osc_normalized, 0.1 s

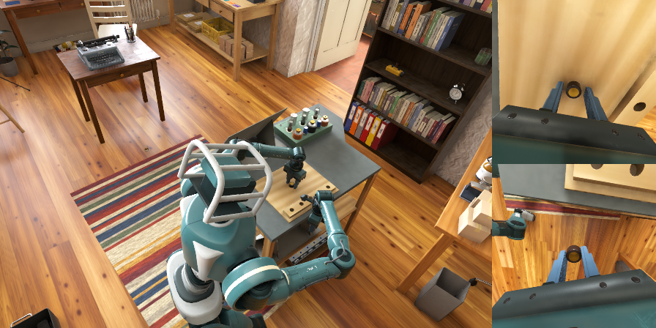R 488 30 74, -1 2 -100, 84 55 0, 27. L 562 326 24, 0 0 -100, 32 -95 0, 40. Base. Camera -196 -571 1282, 33 63 -70, 91 -42 5

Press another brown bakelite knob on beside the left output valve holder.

[0.000, 0.000, 0.000, 0.000, 0.000, 0.000, 0.67, 0.000, 0.000, 0.000, 0.000, 0.000, 0.000, 0.67, 0.000, 0.000, 0.000]
